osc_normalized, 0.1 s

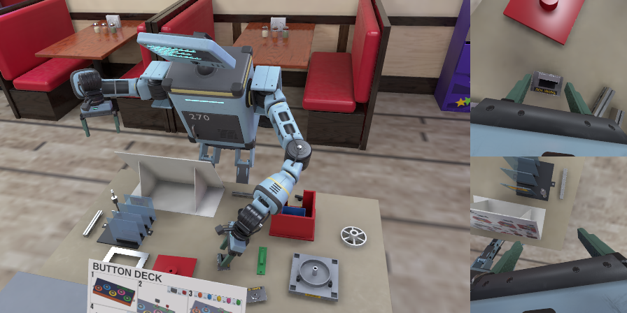R 374 -372 346, 16 7 -98, 42 -91 0, 110. L 637 198 42, 16 -47 -87, -95 -32 0, 67. Base. Camera 1412 492 1074, -78 -23 -58, -25 97 -5

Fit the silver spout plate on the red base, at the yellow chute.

[0.000, 0.000, 0.000, 0.000, 0.000, 0.000, -1.00, 0.005, -0.016, -0.033, 0.000, 0.000, 0.000, -0.22, 0.000, 0.000, 0.000]
